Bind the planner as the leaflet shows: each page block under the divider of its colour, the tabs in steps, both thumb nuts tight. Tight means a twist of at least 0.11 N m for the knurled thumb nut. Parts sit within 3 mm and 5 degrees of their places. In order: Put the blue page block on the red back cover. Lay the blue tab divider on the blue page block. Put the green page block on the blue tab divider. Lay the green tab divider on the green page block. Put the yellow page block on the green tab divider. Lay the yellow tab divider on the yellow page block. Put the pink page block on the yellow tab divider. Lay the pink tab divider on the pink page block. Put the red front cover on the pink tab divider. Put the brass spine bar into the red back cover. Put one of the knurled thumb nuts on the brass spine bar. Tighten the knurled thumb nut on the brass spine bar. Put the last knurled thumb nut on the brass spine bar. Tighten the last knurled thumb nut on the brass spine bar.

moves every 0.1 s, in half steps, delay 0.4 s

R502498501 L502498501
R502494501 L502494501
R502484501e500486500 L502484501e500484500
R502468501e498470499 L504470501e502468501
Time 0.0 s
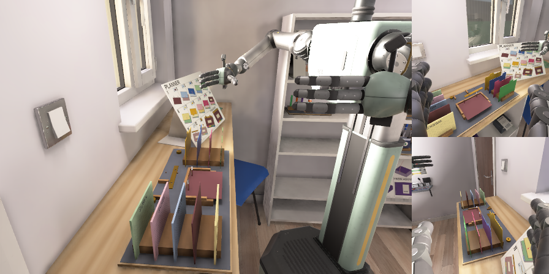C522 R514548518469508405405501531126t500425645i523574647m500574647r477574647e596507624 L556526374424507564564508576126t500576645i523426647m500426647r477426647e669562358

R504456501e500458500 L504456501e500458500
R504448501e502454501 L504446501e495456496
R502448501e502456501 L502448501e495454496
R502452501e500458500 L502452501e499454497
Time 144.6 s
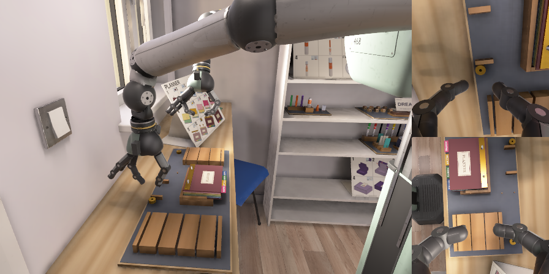C522 R497561458496589455400499507030t500475629i523602629m500523631r477600631e562478529 L461592397501600500597499475031t500525645i523398629m500476647r477397629e524495365

R508476529492500499500
R504488512496500499500
hold
R501498496
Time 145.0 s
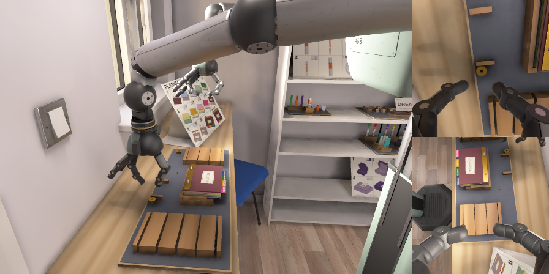C522 R500550473495583444400499508030t500475629i523602629m500523631r477600631e574478538 L461592397500600500597499475031t500525645i523398629m500476647r477397629e524495365

hold
hold
hold
R503498497 L507498494
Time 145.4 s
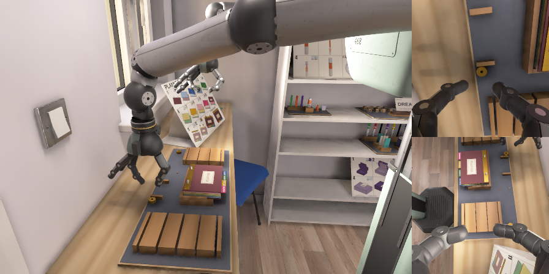C522 R500548474496582443400500508030t500475629i523602629m500523631r477600631e575477539 L461592397500600500597499475031t500525645i523398629m500476647r477397629e524495365

R502496494e493490495 L510498491
Re494490498
hold
R503500497 L506496496
hold
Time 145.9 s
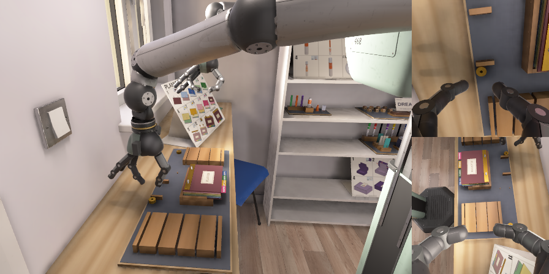C522 R500548474495582443400500508030t500475629i523602629m500523631r477600631e575477539 L462592396500600499597499475031t500525645i523398629m500476647r477397629e524494364

hold
Rt500498503m500502503
Rt500487511m500514511
Rt500470518m500533517
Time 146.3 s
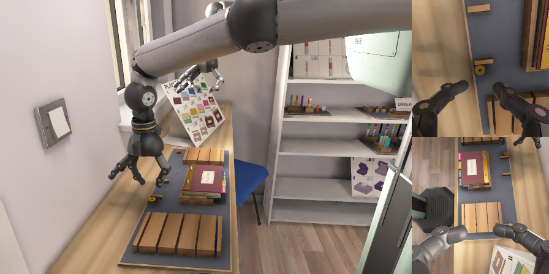C522 R500548474496582443400500508030t500475629i523602629m500523631r477600631e575476538 L462592396500600500597499475031t500525645i523398629m500476647r477397629e524494363

Rt500458514m500542513
Rt500464507m500536505
Rt500477500m500521499
Rt500486498
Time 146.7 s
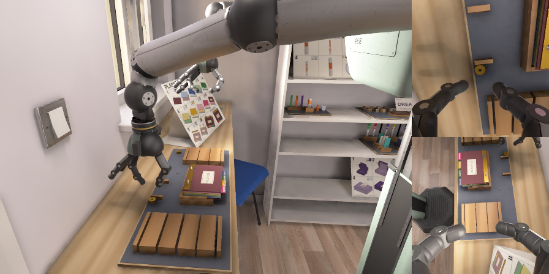C522 R500548474496582443400500508054t500465639i523602629m500537642r477600631e575476538 L462592396500600500597499475031t500525645i523398629m500476647r477397629e524494363

hold
Rt500496499
Rm500499500r500502498
Rt500503500m500496500 L505506498
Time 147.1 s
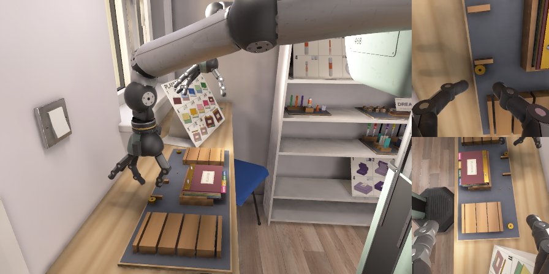C522 R500548474496582443400500508126t500428646i523602629m500573647r477600631e575476538 L462592396500600500597499475031t500525645i523398629m500476647r477397629e524494363

Rt500504500m500495500 L505520498
Rm500496500 L505536498502500501500
Rt500503499m500496500 L505548498
Rt500503499 L503550497
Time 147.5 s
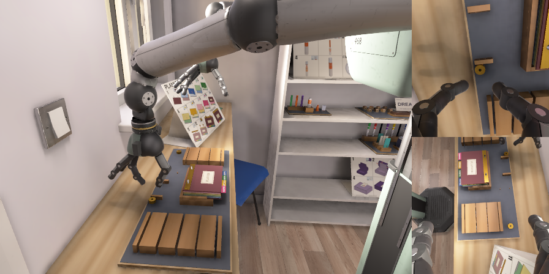C522 R500548474496582443400500508126t500425645i523602629m500572647r477600632e575476538 L462593396500600500597499475031t500525645i523398629m500476647r477397629e524495363

Rt500503500 L505542498
Rt500506502i500498502m500490502r500502498 L505528498
Rt500501500i500501500m500500499r500503497 L506514496
Rt500503501i500500501m500495501 L508506496
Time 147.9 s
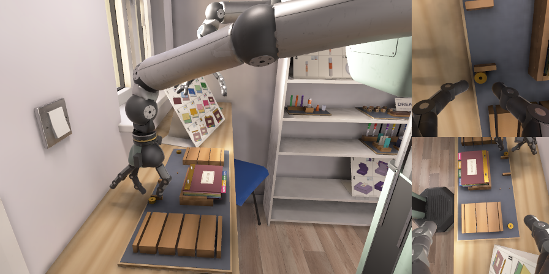C522 R500548474496582443400500508118t500430645i523602629m500566647r477600632e575476538 L462603396501600500597499475031t500525645i523398629m500476647r477397629e527503370

Rt500499499i500501500m500505499
hold
Rt500499499 L506506496
Rt500500499 Lm500501500
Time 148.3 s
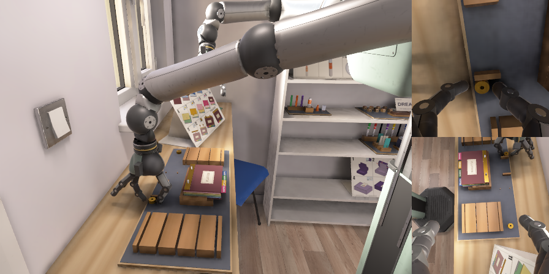C522 R500548474495582443400500508111t500433646i523603629m500562647r477599632e575476538 L462606396500600500597500475031t500525645i523398629m500476647r477397629e530507374

Rt500504500m500497500 L506504496501502503500t500497500m500504500
Rt500508500m500493500 L505500498501504503500t500496500m500505500
Rt500510500m500490500 L505498498499506502500m500505500
Rt500510500m500489500 L505498498500506500500t500495500m500505500
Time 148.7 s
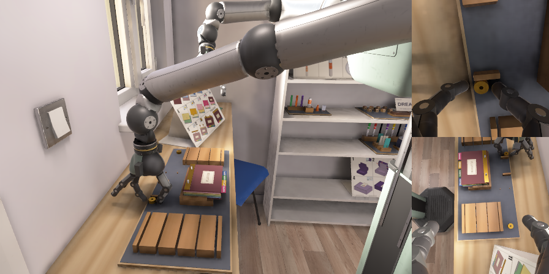C522 R500548474496582443400500508114t500433645i523602630m500565647r477599632e575476538 L462606396501600500597499475031t500525645i523398629m500477647r477397629e530507374

Rm500489500 Lt500495500m500505500
Rt500506500m500489500 L506498496501498503500t500495500m500504500
Rt500506500m500489500 L508498495501494503500t500495500m500501500e496500494
Rt500507500m500489500 L508500495500494500500t500499500m500502499e501500498
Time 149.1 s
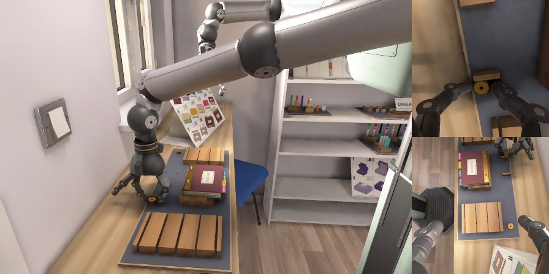C522 R500548474496582443400500508096t500442645i523602630m500556647r477599632e575476538 L462606397500600500596500471023t500522645i523398629m500482647r477397629e529507374

Rt500508500m500489500 L508496496500496500500t500491496i500503503m500516493r500503503e499498502
Rt500509500m500488500 L506490496t500486494i500506505m500526488r500506505
Rt500509500m500489500 L506476496t500485493m500527487r500506505
Rt500509500m500495500 L507460494t500484493i500506505r500506505
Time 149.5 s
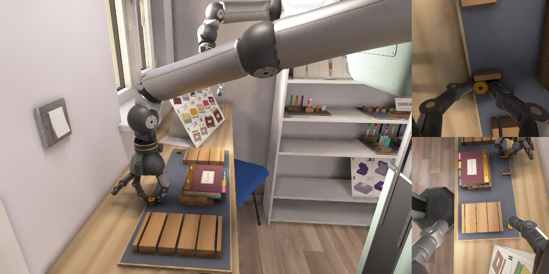C522 R500548474495582443400500508077t500448645i523602630m500543647r477599632e575476538 L462606396500600500597500474018t500519645i523398629m500483647r477397629e529506373

Rt500508500m500496500 L508446495500502500500i500506505r500506505
Rt500509500 L512438496500508500500i500507505r500507505
Rt500510500 L517444500500524500500i500507505r500507505
Rt500508498i500499500m500486496r500502498 L525456503500544500500r500507504
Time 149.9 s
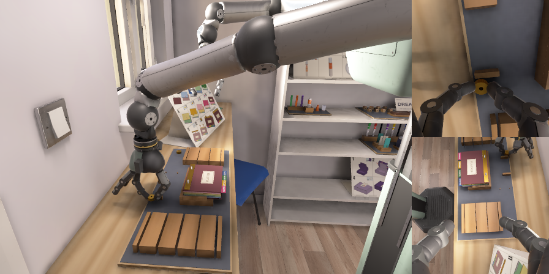C522 R500548474496582443400500508056t500457645i523602630m500531647r477599632e575476538 L461602397500600500597500475013t500517644i523404634m500486646r477403634e526502369

Rt500501500i500501499m500499500r500503497 L531474507501566498500i500505503r500507504
Rt500502500m500502500 L534490511501584498500i500503502r500507504
Ri500504496 L538498512500596500500r500507504
Rt500502500 L540498513500598500500i500502501r500506503
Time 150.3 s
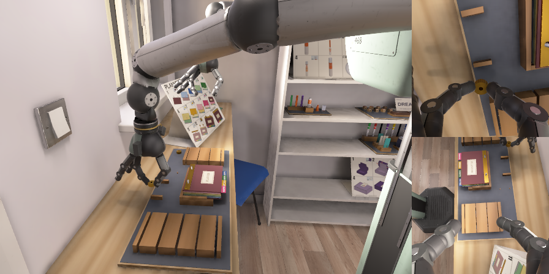C522 R500548474496582443400500508043t500467645i523601631m500527647r477599632e575476538 L464591397499600500590501457013t500517644i523411640m500486646r477411639e523492358

L540498513500598500500e497470501
Ri500503498 L540500513500598500500e500466506
L540500513500598500500i500502501r500502501
Ri500503497 L537500514501596498500
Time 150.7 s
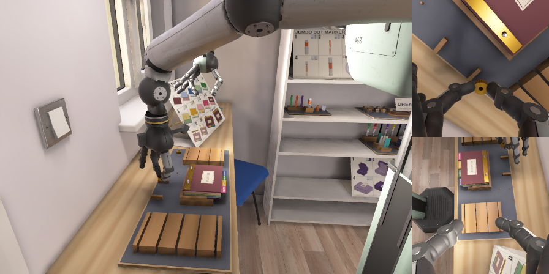C522 R500548474496582443400500508043t500468645i523600631m500529646r477598633e575476538 L471590401499600500543500410013t500517644i523414642m500486646r477419644e522486354

L536498513501594498500e502492507
L532500512500586500500
L525500507500566500500e499500502
L519498505500546500500e499502502
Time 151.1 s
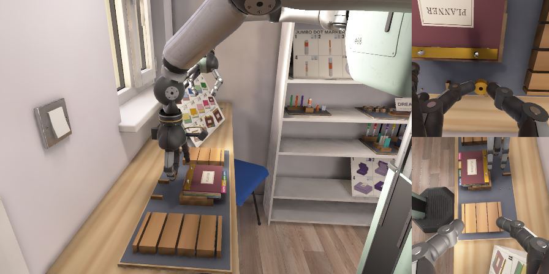C522 R500548474496582443400500508043t500469645i523602630m500529646r477598633e575476538 L479590404500600500470500405013t500517644i523416643m500486646r477421645e522479355

R503498497 L512500502500526500500
L504498500
hold
hold
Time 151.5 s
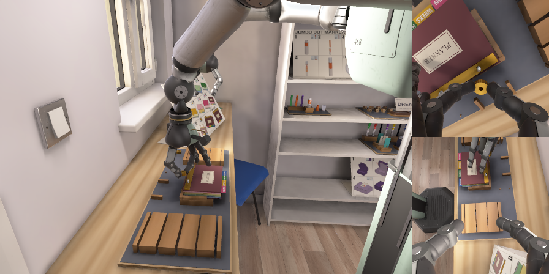C522 R500548474496582443400500508043t500469645i523603629m500529646r477598633e575476538 L484590407500600500427500432013t500517644i523417643m500486646r477422645e522478354

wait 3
L501500498
hold
L501498498
hold
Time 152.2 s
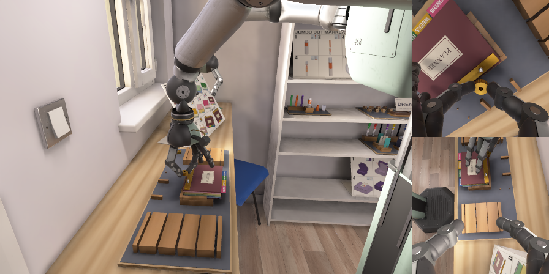C522 R500548474496582443400500508043t500469645i523603629m500529646r477598633e575476538 L485590407500600500424500435013t500517644i523417643m500486646r477422645e522478354

hold
Rt500502500m500498500r500504496 L507500494
Rt500505500m500495500 L512502490
L514506486
Rt500505500m500496500 L514510486
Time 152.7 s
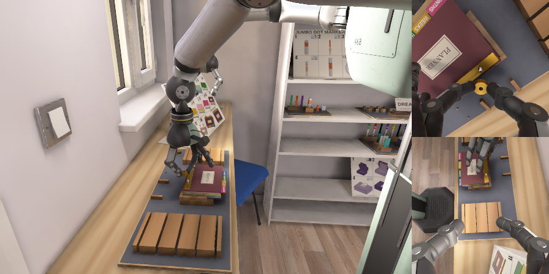C522 R500548474496582443400500508043t500469645i523603629m500529646r477598633e575476538 L484590407500600500424500435013t500517644i523417643m500486646r477422645e522478355

Rt500507498i500498502m500490497r500503497 L511510489
Rt500501500i500500501m500499500r500504496 L507508494
Rt500504499i500499501m500495499 L503508499
Rt500499501i500500499m500504502r500504496 L500506500
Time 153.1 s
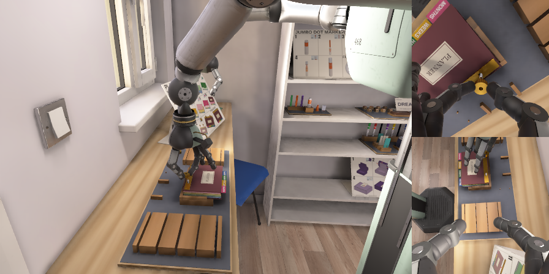C522 R500548474496582443400500508034t500473645i523603629m500525646r477598633e575476538 L486592405500600500424500435013t500517644i523417643m500486646r477422645e522478352

Rm500503501 L503504499
Ri500503497 L503504499
hold
Ri500504496
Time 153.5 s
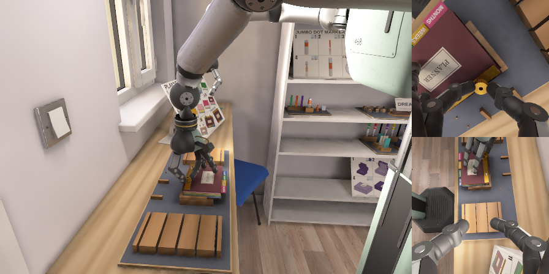C522 R500548474496582443400500508026t500476644i523601631m500520646r477597634e575476538 L487594405500600500424500435013t500517644i523417643m500486646r477422645e522480352

Ri500504496r500504497
hold
L501498498
Rr500504496
hold
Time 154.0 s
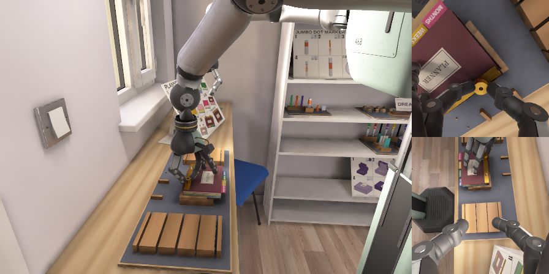C522 R500548474496582443400500508031t500475645i523600632m500523647r477597634e575476538 L487594405500600500424500435013t500517644i523417643m500486646r477422645e522480352

Rr500504497
Lt500486494i500501500m500521491
L503500499500496500500t500494498m500509497
Rr500501499 L503502499500492500500t500501500i500499500m500500501
L503502499502490501500i500499500m500499500
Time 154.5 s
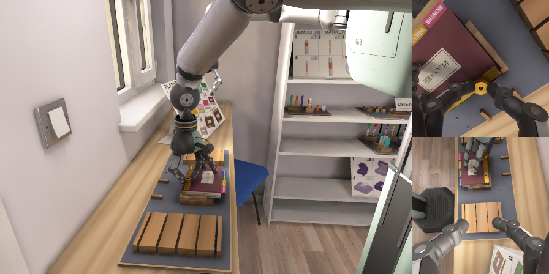C522 R500548474496582443400500508031t500475645i523600632m500524647r477599632e575476538 L487594405500600500424500435013t500517644i523417643m500486646r477422645e522480352

L503502499502490501500t500501500
L503500497500498500500m500499499
L503498497500508500500i500486491m500503499r500482490
Lt500491497i500484489m500516494r500479487
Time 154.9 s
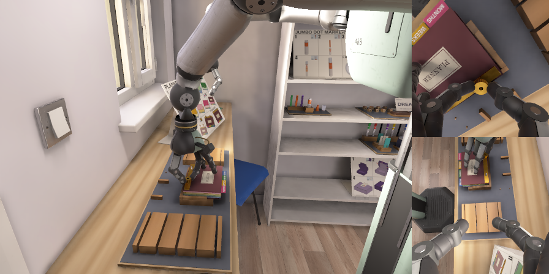C522 R500548474496582443400500508031t500475645i523600632m500524647r477603629e575476538 L487594405500600500427500432016t500519644i523416643m500485647r477422645e521480352

L503498497t500481492i500491493m500530485r500487492
L503498497500516500500t500474488i500499499m500537478r500500499
L501498496500540500500t500477489i500504503m500533481r500506504e499502504
L501498496500572500500t500479490i500507504m500531482r500507504e499504504
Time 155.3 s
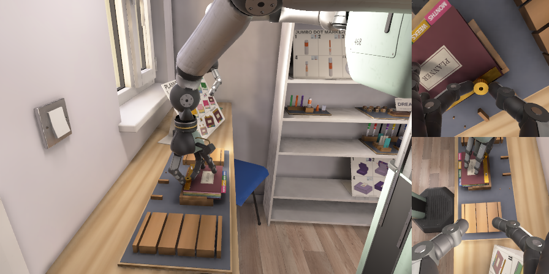C522 R500548474496582443400500508031t500475645i523600632m500524647r477602629e575476538 L487594405500600501426500432017t500519644i523410640m500485646r477414641e521480351

L504498495500596500500t500481491i500507504m500529484r500507504e499502502
L503498497499606502500t500482492i500507504m500528486r500507504e499500504
L501498496501610503500i500507504m500526487r500507504e500504500
L501498496502612501500t500483493i500507504r500506503e500500504
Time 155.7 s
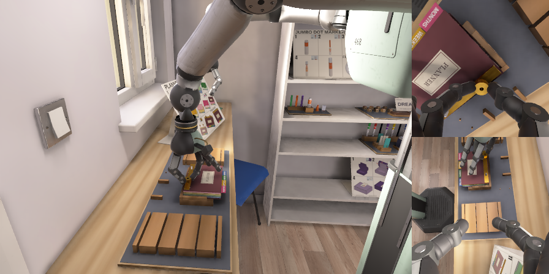C522 R500548474496582443400500508031t500475645i523600632m500524647r477602629e575476538 L487595405500600501414500450013t500518644i523406636m500487645r477409638e521480351

L501498496500608500500t500486494m500522489r500505502e500500506
L501498496500592500500t500494498i500499500m500510496r500499500e499504504
L503498497500566500500t500501500i500495497m500500501r500496498e499506502
L503498499500520500500m500499500
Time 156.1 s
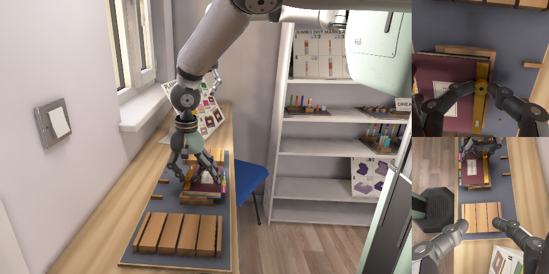C522 R500548474496582443400500508031t500475645i523600632m500524647r477602629e575476538 L487595404500600501404499527013t500518644i523415642m500487646r477417643e521480351

L503498499500472500500
L503498499500432500500t500500499i500499499m500499499
L503498499499404502500t500502500m500499500
L503498499499392502500t500503500m500498500
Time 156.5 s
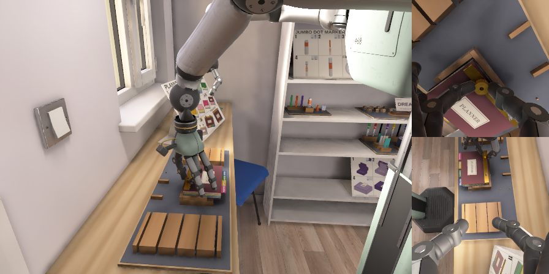C522 R500548474496582443400500508031t500475645i523600632m500524647r477602629e575476538 L487595404500600500435500576016t500519644i523415642m500486646r477417643e521480351

L503498499500390500500m500498500
L501500498500390500500t500501500i500499500r500499499e503524497
L503500499500392500500t500501501i500484489m500501500r500482487
L502498501502408501500t500497501m500503501
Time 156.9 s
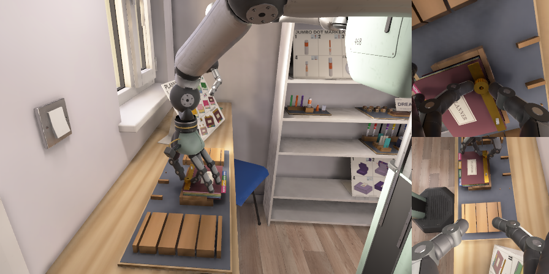C522 R500548474496582443400500508031t500475645i523600632m500524647r477602629e575476538 L487594404500600500405500530019t500520644i523414641m500484646r477416642e521486348

L503498499500434500500i500487490
L501498498500480500500t500495500m500503500
L503498497500530500500t500497500
L503498497500568500500t500495498i500501501m500509496r500499500
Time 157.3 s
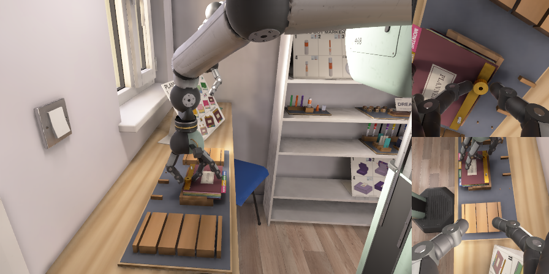C522 R500548474496582443400500508031t500475645i523600632m500524647r477602629e575476538 L487595404500600500412500452022t500522644i523406636m500483646r477408637e521492346

L503498497500596500500t500490496i500506505m500517493r500502502e501468515
L503498497500608500500t500488495m500521491r500506505
L503498497500608500500t500488495i500506505r500506505
L501498496502610501500t500488495i500506505r500506505
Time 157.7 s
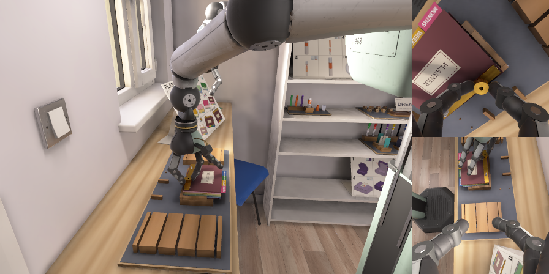C522 R500548474496582443400500508031t500475645i523600632m500524647r477602629e575476538 L487594404500600500414500450017t500519645i523397629m500485647r477398629e521491347

L501498496502610501500t500490496i500505504m500516493r500505504
L501496496500590500500t500496499i500501500m500507498r500501500
L501498496500566500500t500501500i500497497m500501500r500497497
L503498499502520501500m500499500e499508497
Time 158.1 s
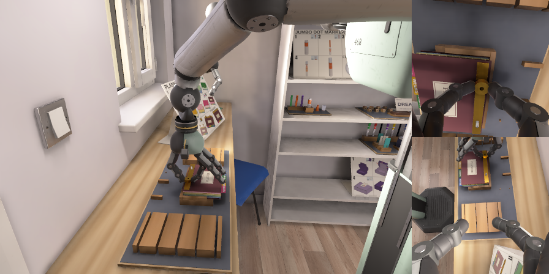C522 R500548474496582443400500508031t500475645i523600632m500524647r477602629e575476538 L487595404500600500404500527014t500518644i523403634m500487646r477402633e521484349

L503498499502474501500t500501500
L501500496500432500500t500501500m500500499
L503498499500404500500t500503500m500499499
L502498501500392500500t500504500m500497500
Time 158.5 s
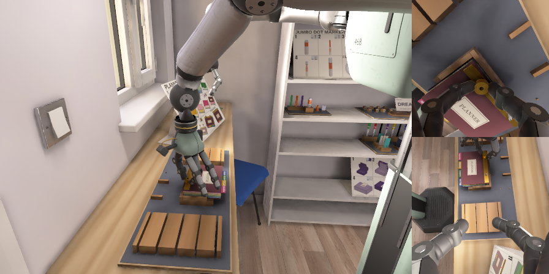C522 R500548474496582443400500508031t500475645i523600632m500524647r477602629e575476538 L487595404500600500435500576016t500519645i523405635m500485647r477404634e521481351

L503498499500390500500m500497500e500528496
L503498499500390500500t500501500m500498500
L503498499500392500500t500499500i500494496m500501500r500495497
L503500499500410500500t500495500m500504500
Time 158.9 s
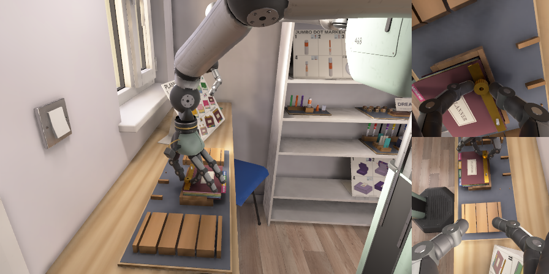C522 R500548474496582443400500508031t500475645i523600632m500524647r477602629e575476538 L487594404500600501405500531020t500521645i523403633m500484646r477402632e521487348

L501498498500436500500
L503498499500480500500t500495500
L503498497500528500500t500498499m500503499
L503498497500568500500t500490496i500503503m500516493r500503503e497478514
